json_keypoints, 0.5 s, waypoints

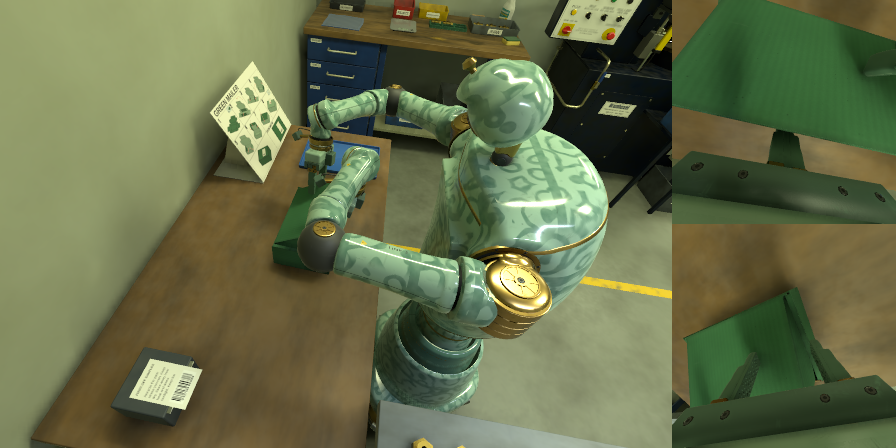R 482 -206 928, 0 26 -97, -21 -94 -25, 70. L 397 -92 914, 20 0 -98, -3 -100 0, 0. Base. Camera 345 559 1609, 6 -67 -74, -98 -16 7
{"right": {"points": [481.1, -236.9, 1043.6, 491.2, -163.6, 939.0, 472.2, -248.7, 916.3]}, "left": {"points": [373.6, -92.3, 1031.4, 396.9, -102.5, 913.7, 397.5, -82.5, 913.8]}, "base": [0.0, 0.0, 0.000]}

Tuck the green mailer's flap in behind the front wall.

{"right": {"points": [469.6, -236.7, 1031.7, 478.9, -163.5, 926.9, 460.2, -248.6, 904.4]}, "left": {"points": [369.1, -90.7, 1015.4, 392.7, -101.1, 897.7, 393.3, -81.2, 897.8]}, "base": [0.1, -0.1, 0.000]}
